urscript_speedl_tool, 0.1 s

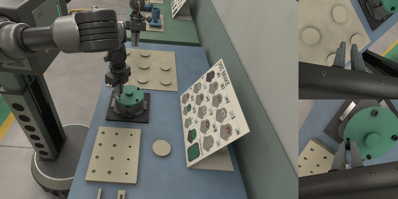R -96 639 695, 0 100 0, 60 0 80, 11. L -42 583 1026, -2 90 -44, -74 -30 -60, 12. Base. Camera 769, 4 70 71, 100 -6 0

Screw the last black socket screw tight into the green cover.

speedl(in_tool([-0.002, 0.007, 0.052, 0.00, 0.00, 0.00]), a=5) # right
rq_move(254) # right
speedl(in_tool([0.000, 0.000, 0.000, 0.00, 0.00, 0.00]), a=5) # left
rq_move(227) # left
set_base([0.000, 0.000, 0.00])
